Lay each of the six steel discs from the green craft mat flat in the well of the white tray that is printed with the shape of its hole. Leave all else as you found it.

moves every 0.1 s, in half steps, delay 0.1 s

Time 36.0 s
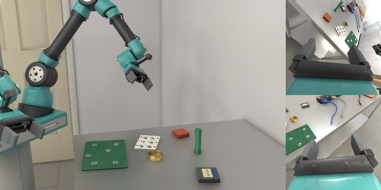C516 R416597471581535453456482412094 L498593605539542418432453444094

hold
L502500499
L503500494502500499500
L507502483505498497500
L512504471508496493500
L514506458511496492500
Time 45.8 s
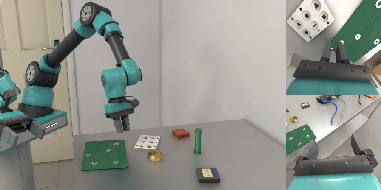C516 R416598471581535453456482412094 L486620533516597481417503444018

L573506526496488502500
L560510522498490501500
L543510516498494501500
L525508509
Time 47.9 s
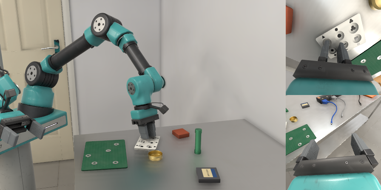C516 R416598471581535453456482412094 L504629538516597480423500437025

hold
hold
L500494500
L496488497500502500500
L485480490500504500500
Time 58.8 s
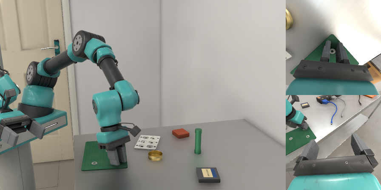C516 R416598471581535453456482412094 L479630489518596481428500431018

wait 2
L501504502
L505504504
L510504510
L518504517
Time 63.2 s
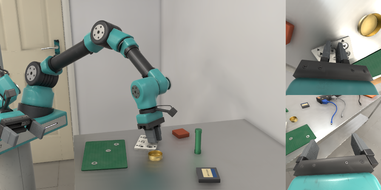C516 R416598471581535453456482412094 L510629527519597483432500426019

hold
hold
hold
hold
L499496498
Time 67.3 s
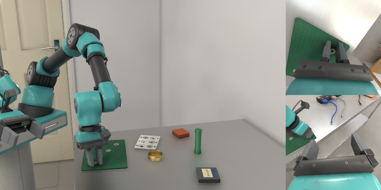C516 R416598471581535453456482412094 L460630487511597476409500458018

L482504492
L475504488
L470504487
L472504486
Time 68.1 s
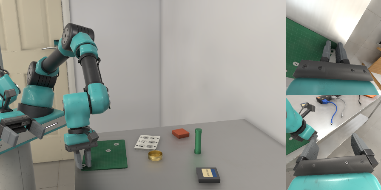C516 R416598471581535453456482412094 L451630483511597477409500458018

L499506498506500485500
L500506500505500488500
L500504500503500494500
L500500500
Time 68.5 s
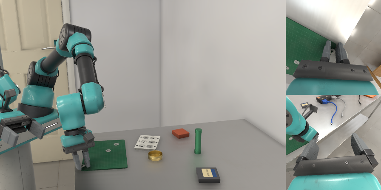C516 R416598471581535453456482412094 L451630483519596480410509458018

L502494504
L512480509498498501500
L524470519
L542468532499496503500
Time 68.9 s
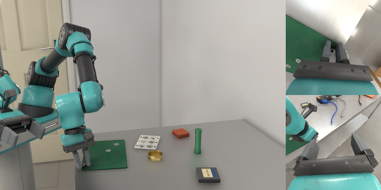C516 R416598471581535453456482412094 L453627484519596480410509457018

L558472544500494504500
L570478553497494504500
L579484562497492504500
L583488564498492505500
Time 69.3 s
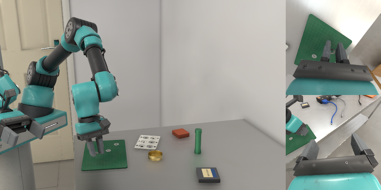C516 R416598471581535453456482412094 L466622494518596480412506453018

L584492564498492505500
L584500564497492504500
L583502565497492504500
L573506556499494503500
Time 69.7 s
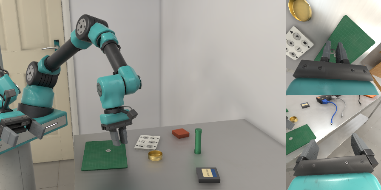C516 R416598471581535453456482412094 L485621509516597479415503448018

L564508547499494503500
L550510539
L537510530498496501500
L523510517
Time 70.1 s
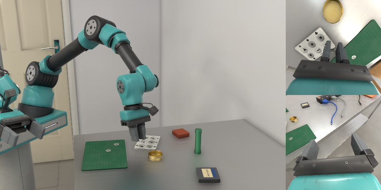C516 R416598471581535453456482412094 L497623518514597479417500445018

L512508509
L505504504
L503502501
hold
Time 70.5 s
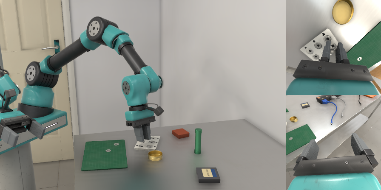C516 R416598471581535453456482412094 L500624520514597479417500444018

L500500500
hold
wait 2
L501506497
L501512493
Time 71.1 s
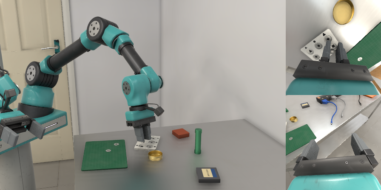C516 R416598471581535453456482412094 L500625520515597479417500444018

L501516493
L499516494
L500514496
L501510497
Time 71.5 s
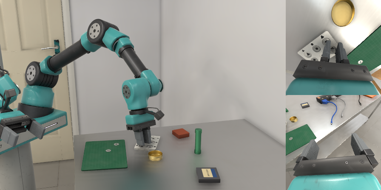C516 R416598471581535453456482412094 L500628519514597479417500444018

L502506499
L500502500500500500507
hold
L500500500
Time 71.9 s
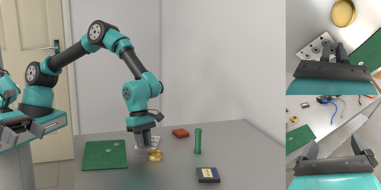C516 R416598471581535453456482412094 L500629519514597479417500444025

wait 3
L500496500
L498490501
L492480498
L481474494500498500500
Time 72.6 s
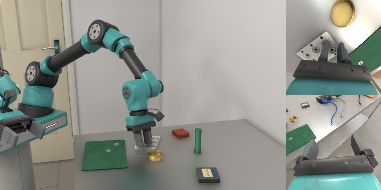C516 R416598471581535453456482412094 L500627519514597479417500444025

L460476490
L442482486501496502500
L428494480501494502500
L422506478500494500500
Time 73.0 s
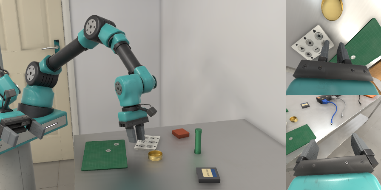C516 R416598471581535453456482412094 L490623516515597479419500442025

L427514483500496500500
L437518484501496502500
L452520487
L467518490500498500500
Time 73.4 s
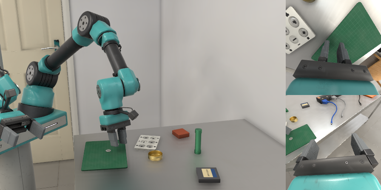C516 R416598471581535453456482412094 L475626512515597480421500439025

L479514495500498500500
L487510498
L495506498
hold
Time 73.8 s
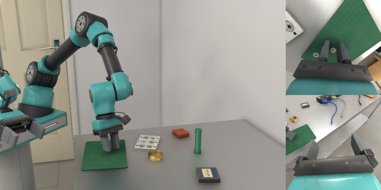C516 R416598471581535453456482412094 L471629511515597480421500438025

hold
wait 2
L499506498
L497510499
L497508499
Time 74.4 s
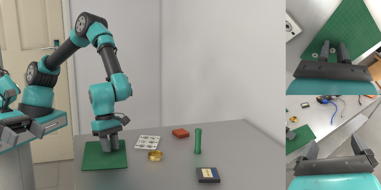C516 R416598471581535453456482412094 L470630511515597480421500438025

L500504500
L500504500500500500491
hold
hold
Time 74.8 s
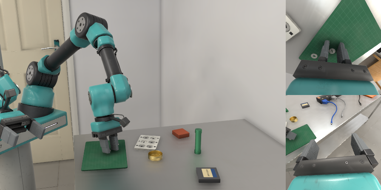C516 R416598471581535453456482412094 L470630511515597480421500438019

hold
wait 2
L503504501
L507504505
L515504510
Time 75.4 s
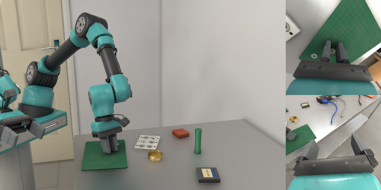C516 R416598471581535453456482412094 L470630511515597480421500438018

L520504516
L528504521
L535504527
L537504530
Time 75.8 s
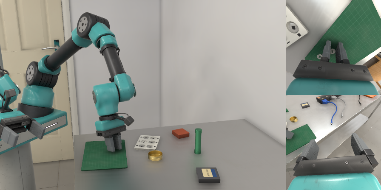C516 R416598471581535453456482412094 L475630515515597480421500438018

L537504530
L531504524
L526504518
L516504512
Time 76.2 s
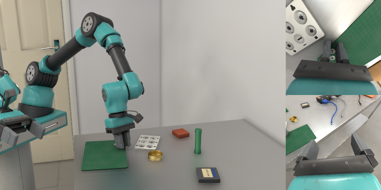C516 R416598471581535453456482412094 L483630521515597480421500438018

L508504507
L504506503495500507500
L503506501490500515500
L504506503492500511500
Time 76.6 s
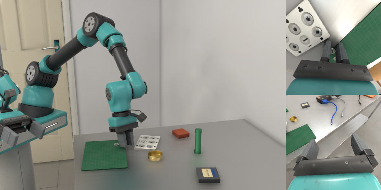C516 R416598471581535453456482412094 L484630522511597478421495438018

L501504502496500505500
L501500502
L504492503499498498500
L515478506503496496500
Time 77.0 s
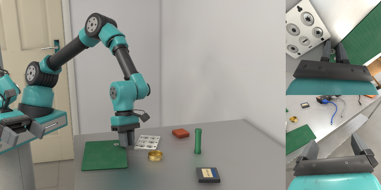C516 R416598471581535453456482412094 L485630522508597475422490438018

L527468513504492495500
L549470524506488494500
L565474531505484493500
L561486528505486493500
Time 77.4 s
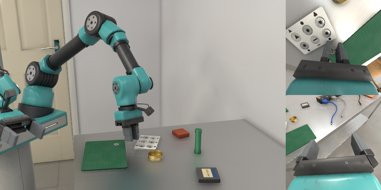C516 R416598471581535453456482412094 L493624526513597479426496433018

L545498521504490495500
L530506513503494496500
L515506508
L508504502
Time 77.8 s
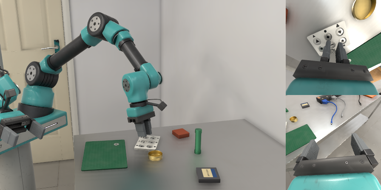C516 R416598471581535453456482412094 L502624530518597482431499428018

L504502503
hold
L500500500
hold
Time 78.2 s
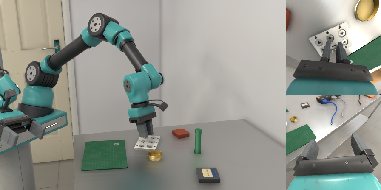C516 R416598471581535453456482412094 L502624530518597482431500428018

hold
L501506497
L501512493
L502516492
L501518493
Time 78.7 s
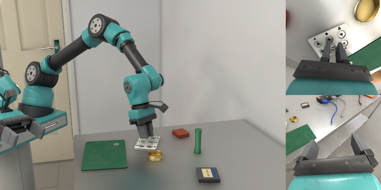C516 R416598471581535453456482412094 L503626529518597482431500428018

L501514497
L501510497
hold
L500504500502500499507
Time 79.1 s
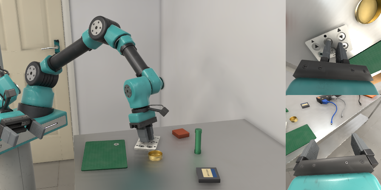C516 R416598471581535453456482412094 L503629529518597482431500428018

hold
hold
hold
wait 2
L500496500
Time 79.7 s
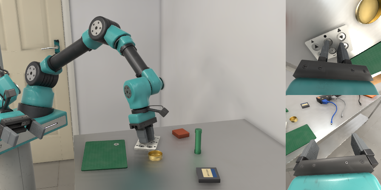C516 R416598471581535453456482412094 L503629529518597483431501428025

L497488499
L486478499
L470474496
L450480491500502500500
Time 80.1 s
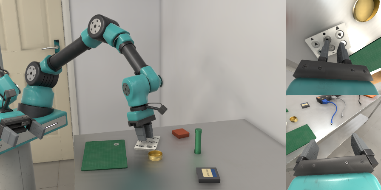C516 R416598471581535453456482412094 L499625528519597483431500428025

L433492489501504502500
L423504487501504502500
L425514488500504500500
L442518490
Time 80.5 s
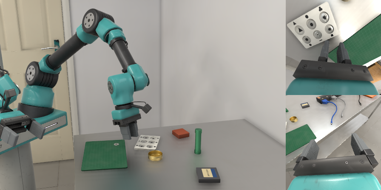C516 R416598471581535453456482412094 L484625526518597483429501430025

L459518492499502503500
L473516496
L486510499
L493506499
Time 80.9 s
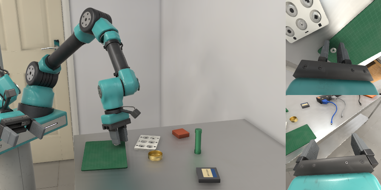C516 R416598471581535453456482412094 L477628525517597482428500431025

hold
hold
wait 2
L499506498502502499500
L498512496
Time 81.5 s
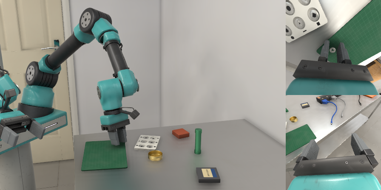C516 R416598471581535453456482412094 L477629524517597483427500431025

L498510496
hold
L500504500500500500491
hold
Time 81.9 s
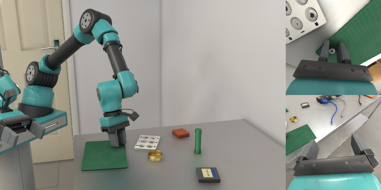C516 R416598471581535453456482412094 L477630524517597483427500431024

hold
hold
L500504500
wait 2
L504504503
L505504504
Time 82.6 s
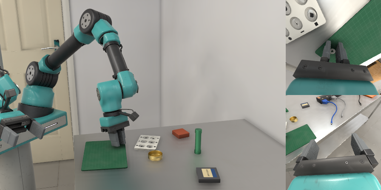C516 R416598471581535453456482412094 L476630524517597483427500431018

L510504510
L515504515
L522504520
L526504522
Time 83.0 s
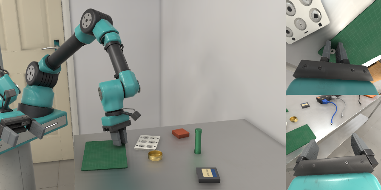C516 R416598471581535453456482412094 L479630526516597483427500431018

L522504520
L517504516
L510504510
L506504506498500501500
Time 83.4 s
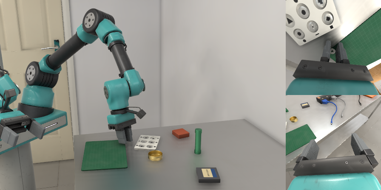C516 R416598471581535453456482412094 L483630530516597483427500431018

L504506503494502506500
L504506503488502511500
L503506501491500509500
hold
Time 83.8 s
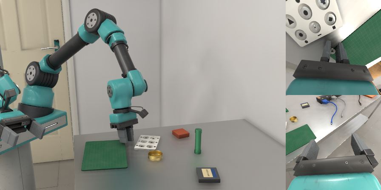C516 R416597471581535453456482412094 L484630531511597477427492432018

L502500499498500501500
L503492501
L514478504501498497500
L526464506502494495500
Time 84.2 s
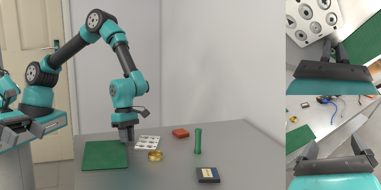C516 R416598471581535453456482412094 L484629531510597477428491432018

L550464512502492495500
L571472518504492495500
L585482522506490494500
L579492521506490494500
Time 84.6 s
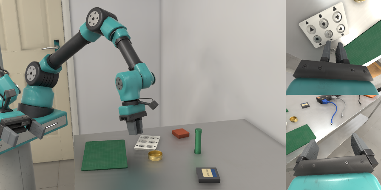C516 R416598471581535453456482412094 L497622534515597480431495427018

L567504518504492495500
L547508511503494496500
L530510509503496496500
L516508505
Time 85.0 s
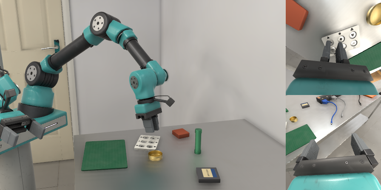C516 R416598471581535453456482412094 L510623538519597483436499423018

L507506501
hold
L502500499
hold
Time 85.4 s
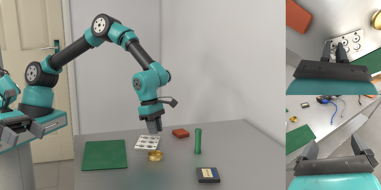C516 R416598471581535453456482412094 L512624538519597484436500423018

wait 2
L501506497
L502512495
L502516495
L502518495
